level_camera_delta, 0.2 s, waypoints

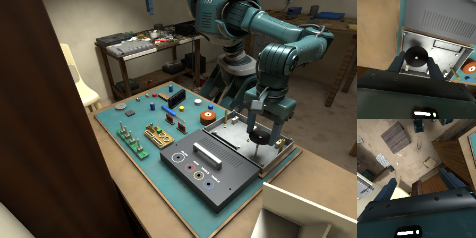R -167 170 1270, 0 100 0, 24 0 -97, 110. L 202 377 434, -1 100 -1, -62 0 78, 58. Base. Camera 477, -4 58 81, 100 6 0

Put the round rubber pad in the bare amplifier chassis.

R500500500 L500515500500500500490 B500500500
